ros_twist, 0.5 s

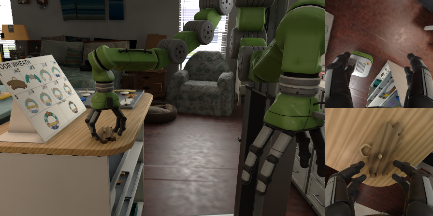R 541 141 29, 0 0 -100, -90 -45 1, 64, tips 18 -40 147, 18 40 147, -18 40 147, -18 -40 147. L 171 619 120, 0 0 -100, 95 33 0, 126, tips 18 74 147, 18 -74 147, -18 -74 147, -18 74 147. Base. Camera 437 1027 359, -10 -96 -26, -100 10 1

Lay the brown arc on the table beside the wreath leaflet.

right_twist: {linear: {x: 0.000, y: 0.000, z: -0.018}, angular: {x: 0.00, y: 0.00, z: 0.00}}
right_gripper: {position: 0.050}
right_thumb: {thumb_x: 0.000, thumb_y: 0.015, thumb_z: 0.000}
right_index: {index_x: 0.000, index_y: -0.015, index_z: 0.000}
right_middle: {middle_x: 0.000, middle_y: -0.015, middle_z: 0.000}
right_ring: {ring_x: 0.000, ring_y: 0.015, ring_z: -0.001}
left_twist: {linear: {x: 0.000, y: 0.000, z: 0.000}, angular: {x: 0.00, y: 0.00, z: 0.00}}
left_gripper: {position: 0.126}
left_thumb: {thumb_x: 0.000, thumb_y: 0.000, thumb_z: 0.000}
left_index: {index_x: 0.000, index_y: 0.000, index_z: 0.000}
left_middle: {middle_x: 0.000, middle_y: 0.000, middle_z: 0.000}
left_ring: {ring_x: 0.000, ring_y: 0.000, ring_z: 0.000}
cmd_vel: {linear: {x: 0.000, y: 0.000}, angular: {z: 0.000}}
